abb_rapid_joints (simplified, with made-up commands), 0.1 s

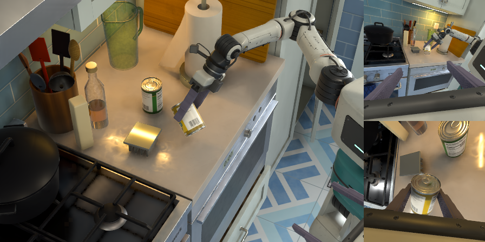R joints 98 116 -88 124 -97 68 -103, 365 -527 95, 53 -7 -84, -79 -39 -47, 70. L joints 36 35 -6 128 -74 78 0, 361 52 258, 6 -96 -28, -93 -16 33, 128. Torso joints 372. Camera 1087 623 1399, -38 -61 -70, -85 53 0
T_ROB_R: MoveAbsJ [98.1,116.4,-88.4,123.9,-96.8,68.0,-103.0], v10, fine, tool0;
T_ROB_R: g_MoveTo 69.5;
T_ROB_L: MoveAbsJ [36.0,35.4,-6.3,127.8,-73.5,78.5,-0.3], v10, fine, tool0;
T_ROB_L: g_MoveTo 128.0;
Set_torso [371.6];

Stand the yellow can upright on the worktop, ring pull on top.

T_ROB_R: MoveAbsJ [98.7,119.0,-89.9,128.0,-101.1,64.3,-107.8], v200, fine, tool0;
T_ROB_R: g_MoveTo 59.7;
T_ROB_L: MoveAbsJ [36.1,35.5,-6.2,127.8,-73.4,78.5,-0.1], v10, fine, tool0;
Set_torso [370.7];
